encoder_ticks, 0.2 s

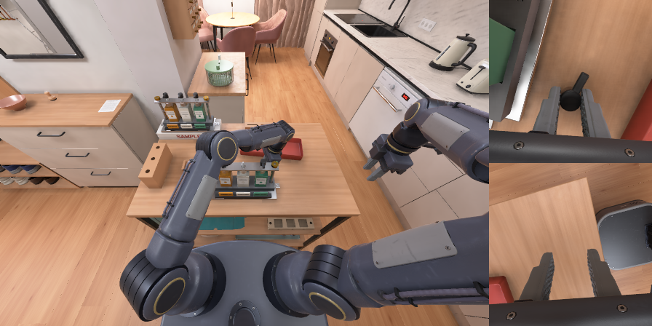R joints -52 5 -80 98 -13 72 75, 352 -420 232, 0 0 -100, -98 18 0, 36. L joints -30 77 15 49 -40 83 -26, 523 -99 30, -5 25 -97, 98 21 0, 21. Torso joints 577. Base. Head 0 53. Camera 48 -3 683, 61 0 -80, 0 -100 0
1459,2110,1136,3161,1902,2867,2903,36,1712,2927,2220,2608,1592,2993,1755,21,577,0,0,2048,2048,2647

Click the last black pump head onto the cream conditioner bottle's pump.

1458,2110,1136,3162,1901,2867,2904,36,1732,2874,2209,2623,1637,3031,1857,10,577,0,0,2048,2049,2646
